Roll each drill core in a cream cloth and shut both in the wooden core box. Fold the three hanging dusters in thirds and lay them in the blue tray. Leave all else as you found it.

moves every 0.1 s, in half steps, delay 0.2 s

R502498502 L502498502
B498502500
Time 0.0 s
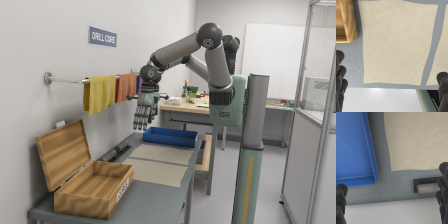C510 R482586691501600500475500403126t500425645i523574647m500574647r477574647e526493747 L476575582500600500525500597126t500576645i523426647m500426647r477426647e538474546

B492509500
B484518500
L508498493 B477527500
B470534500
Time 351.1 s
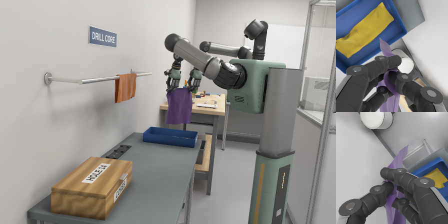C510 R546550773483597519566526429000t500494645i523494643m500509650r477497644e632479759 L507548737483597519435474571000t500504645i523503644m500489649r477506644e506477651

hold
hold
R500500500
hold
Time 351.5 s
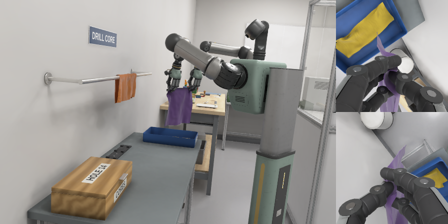C510 R547549772483597519566526429000t500494645i523494643m500509650r477497644e632479759 L507548736483597519435474571000t500504645i523503644m500489649r477506644e506477651

hold
hold
hold
hold
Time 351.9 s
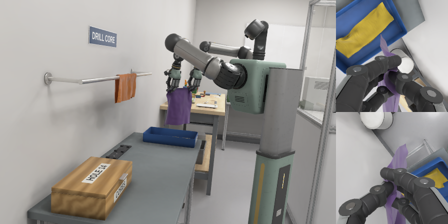C510 R546549772483597519566526429000t500494645i523494643m500509650r477497644e632479759 L507548736483597519435474571000t500504645i523503644m500489649r477506644e506477651

hold
hold
hold
hold
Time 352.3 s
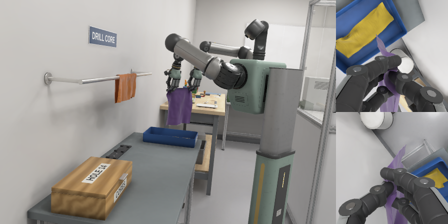C510 R546549772483597519566526429000t500494645i523494643m500509650r477497644e632479759 L507548736483597519435474571000t500504645i523503644m500489649r477506644e506477651

hold
hold
hold
hold
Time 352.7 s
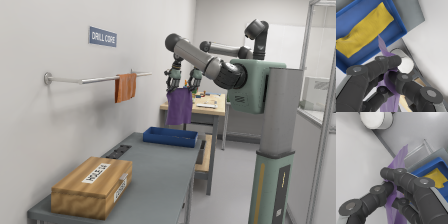C510 R546549772483597519566526429000t500494645i523494643m500509650r477497644e632479759 L507548736483597519435474571000t500504645i523503644m500489649r477506644e506477651

hold
hold
hold
hold
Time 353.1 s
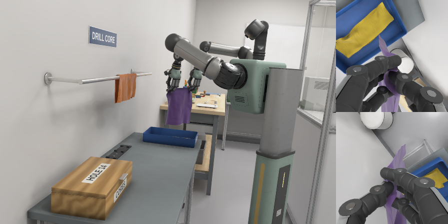C510 R546549772483597519566526429000t500494645i523494643m500509650r477497644e632479759 L507548736483597519435474571000t500504645i523503644m500489649r477506644e506477651

hold
hold
hold
hold
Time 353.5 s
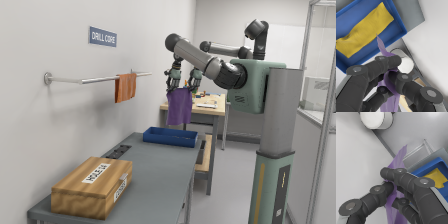C510 R546549772483597519566526429000t500494645i523494643m500509650r477497644e632479759 L507548736483597519435474571000t500504645i523503644m500489649r477506644e506477651

hold
hold
hold
hold
hold
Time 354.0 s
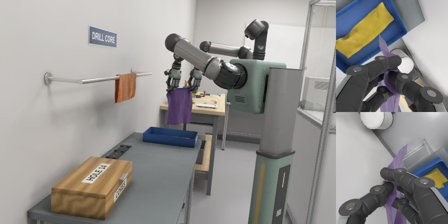C510 R546549772483597519566526429000t500494645i523494643m500509650r477497644e632479759 L507548736483597519435474571000t500504645i523503644m500489649r477506644e506477651

hold
hold
R506498492500506500500 L500498502498506500500
R511500487498514500500 L500498508496514500500e511494511
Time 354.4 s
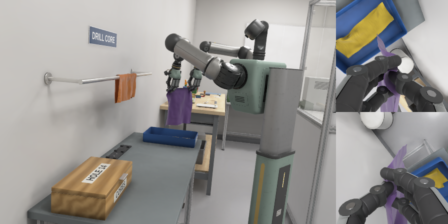C510 R546549772483597519566526429000t500494645i523494643m500509650r477497644e632479759 L507548736483597519435474571000t500504645i523503644m500489649r477506644e506477651

R511500485496516498500 L497500510496516502500e515490513
R511500483496516498500 L498500508498516502500e515488513
R511500483498516498500 L499500510498516500500e515490513
R511500483498516498500 L497500510496516500500e517492517
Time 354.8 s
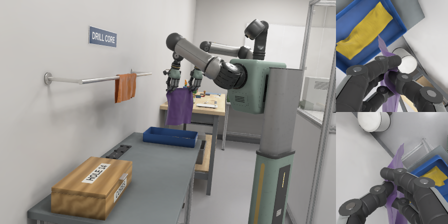C510 R548550771485597519560524424000t500494645i523494643m500509650r477497644e632479758 L506548738484597518441476577000t500504645i523503644m500489649r477506644e508476653

R511500483496518500500 L497500510496516502500e519492519
R513500483496518500500e497486490 L497498510496516502500e521492517
R513500483498518498500e495480486 L499500510496516502500e523490517
R513500481498518498500e493478484 L499500510496518500500e525488520
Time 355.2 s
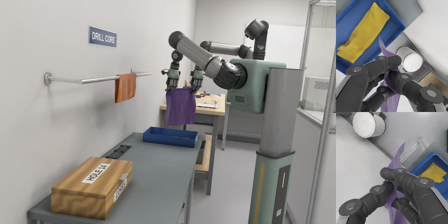C510 R550550767488598519550522416000t500494645i523494643m500509650r477497644e631476757 L505549740486597517451478584000t500504645i523503644m500489649r477506644e511473655

R513500481496518498500e495480486 L497498510496518500500e521494521
R511500481496518498500e493480486 L497500512496518502500
R507502480496520498500e487480481 L495502512496520502500
R503502480496520498500e483480479 L491502511496520502500
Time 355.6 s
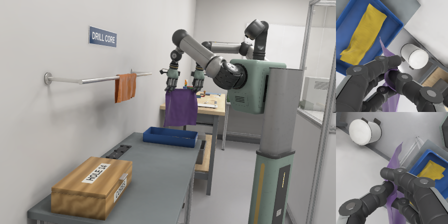C510 R553550764492598518538519410000t500494645i523494643m500509650r477497644e631471754 L505549743488598515462481591000t500504645i523503644m500489649r477506644e516470658

R497500478496520496500e476482474 L489502511496520502500
R490500475496520496500e468484470 L487502511496520504500
R488502475496520496500e466486470 L485502511498518504500
R490500475498520496500e466486470 L485500511498518502500
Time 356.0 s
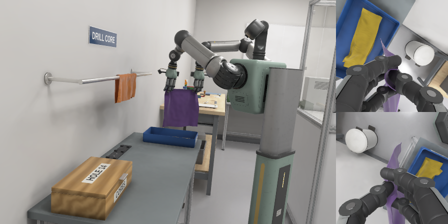C510 R553551760497599516525516404000t500494645i523494643m500509650r477497644e629466749 L503550747488598514476484596000t500504644i523503644m500489649r477506644e519471662

R490500475498520496500e468488468 L485500511498520502500
R487500477496518496500e468490468 L487500511498520504500
R489500477496518496500e468492468 L485500509498518504500
R489502477498518496500e470494470 L487500511498518504500
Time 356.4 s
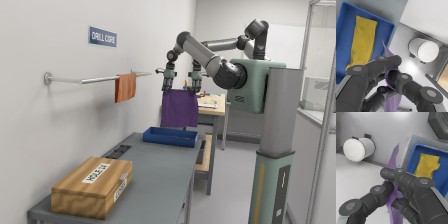C510 R550552755503599514510514401000t500494645i523494643m500509650r477497644e622463742 L499550750489598513491486599000t500504644i523503644m500489649r477506644e522472666

R489502477498518498500e469502476 L487502509496518504500
R489502479498518498500 L488504507496518504500
R489506479496514498500 L486508501496514502500
R487512479494510498500 L486512495496508502500
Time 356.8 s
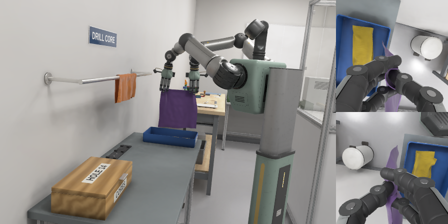C510 R548552750508599511497512401000t500494645i523494643m500509650r477497644e616461736 L496551752488599512505488599000t500504644i523503644m500489649r477506644e526474670

R487518479494506500500 L485518487494504502500
R485522479492502502500 L485520481494500502500
R487522479492500502500 L487520479494498502500
R489524479492500502500 L487524477492498502500
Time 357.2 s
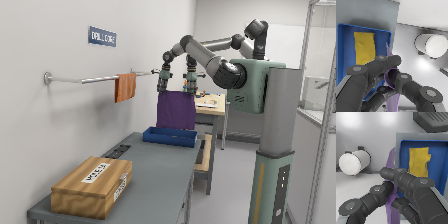C510 R544555746510599507489508401000t500494645i523494643m500509650r477497644e612464735 L492554752488599509513493599000t500504644i523503644m500489649r477507643e527477673

R491524477492500502500 L492524475492498502500
R495522478494500502500 L495522476494500502500
R499512484496500502500 L497512482496500502500
hold
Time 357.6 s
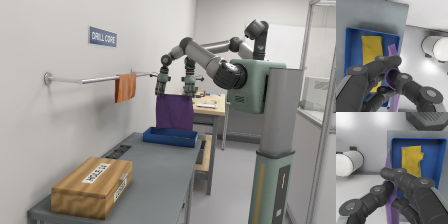C510 R541560741509600501489502401000t500494645i523494643m500509650r477497644e609468737 L489559748487599503512498599000t500504644i523503644m500489649r477507643e527479673

L504498496
hold
hold
hold
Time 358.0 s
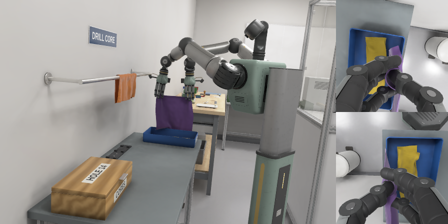C510 R541562739508600499489500401000t500494645i523494643m500509650r477497644e609469738 L488561746486599502512500599000t500504644i523503644m500489649r477507643e526479673

R502500500
hold
R502500500
hold
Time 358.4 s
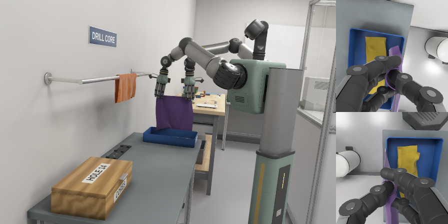C510 R541562740508600499489500401000t500494645i523494643m500509650r477497644e609469738 L489561746486599502512500599000t500504644i523503644m500489649r477507643e526479673

hold
hold
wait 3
R502492494500502500500 L502492498500502498500
R502486492502504500500 L502484498500504498500
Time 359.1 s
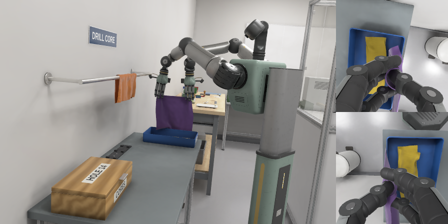C510 R541562740508600499489500401000t500494645i523494643m500509650r477497644e609470738 L489561746486599502512500599000t500504644i523503644m500489649r477507643e526479673

R503484490502506500500 L504480498502506500500
R503484488 L504480496502506498500
R503482488500504498500e493492486 L502482496502506498500
R503482490502506498500e493486482 L502482498500506498500
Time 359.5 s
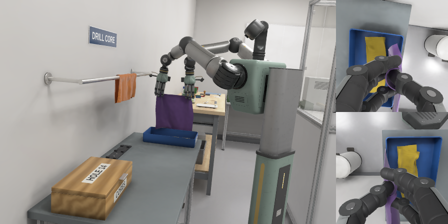C510 R541560739509600500486501401000t500494645i523494643m500509650r477497644e609469737 L489558746487599503515499599000t500504644i523503644m500489649r477507643e526478672

R501482490502506500500e495486482 L502484498500506498500
R501484490500506500500e497488484 L504486498500506498500
R503486488500506500500 L502490496498506498500
R501488486500506500500 L502494496498506498500
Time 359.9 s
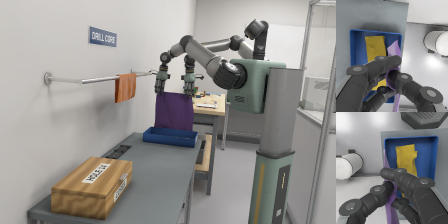C510 R541556737509600500482502402000t500494645i523494643m500509650r477497644e609465734 L489554746489599504520499598000t500504644i523503644m500489649r477507643e527476672

R501492486498506500500 L502504496496504500500
R501496488496506502500 L500512494496500500500
R500506494 L502518492496496498500
R502514498498500500500 L502520492496496498500
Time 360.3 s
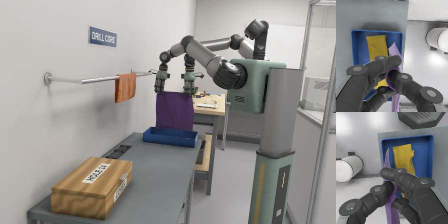C510 R540554734509600499477501403000t500494645i523494643m500509650r477497644e609464732 L489554746490600502523501597000t500504644i523503644m500489649r477507643e528476673

R504520498496498500500 L502520492496496500500
R504520498496496502500 L502520492496496500500e503530516
R504518500 L502518492496496498500
R504518500498498502500 L503518490496496498500
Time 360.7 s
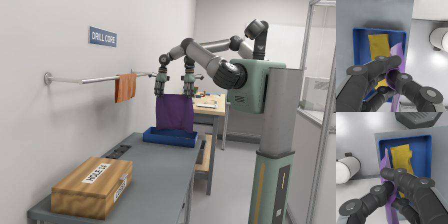C510 R540558734509600496477498403000t500494645i523494643m500509650r477497644e609466734 L488559745491600498520503598000t500504644i523503644m500489649r477507643e528479675

R504518500496496502500 L501514486498496500500
R502516498 L499512482498496500500
R500514494498496500500 L499508480496496500500
R501514490496496500500 L499508480496496500500
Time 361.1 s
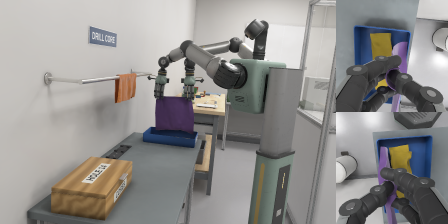C510 R540562734508600494480496402000t500494645i523494643m500509650r477497644e609468737 L488563743493600496517505598000t500504644i523503644m500489649r477507643e528483676

R501512490496496502500 L501508480498496500500
R501510490498494502500 L499508482498494500500
R501510488498494500500 L499506482498494498500
R501508486496494500500 L501506482498496498500
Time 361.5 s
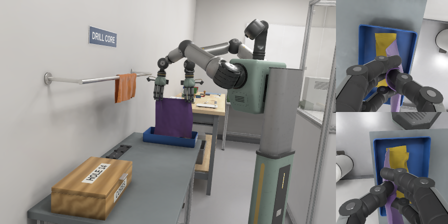C510 R540565733508599492483493402000t500494645i523494643m500509650r477497644e609470738 L488565740493600494514507599000t500504644i523503644m500489649r477507643e526482675

R500504492
L502500494
hold
hold
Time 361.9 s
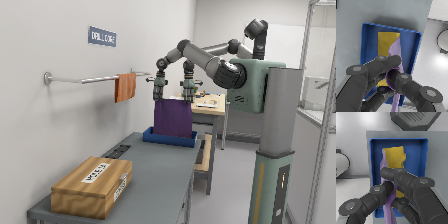C510 R540567731508599490486491401000t500494645i523494643m500509650r477497644e608472739 L487566737494600492512508599000t500504644i523503644m500489649r477507643e524482673

hold
hold
hold
hold
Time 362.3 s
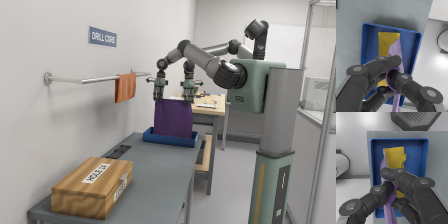C510 R540567731508599490486491401000t500494645i523494643m500509650r477497644e608472739 L487566737494600492512508599000t500504644i523503644m500489649r477507643e524482673

hold
hold
hold
hold
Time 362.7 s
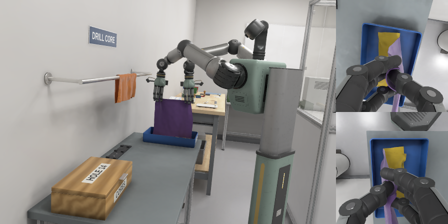C510 R540567731508599490486491401000t500494645i523494643m500509650r477497644e608472739 L487566737494600492512508599000t500504644i523503644m500489649r477507643e524482673

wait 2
R502502492 L503500488500498502500
R501504486500498502500 L501502482
R501506482 L499506478
R501508480 L499508476
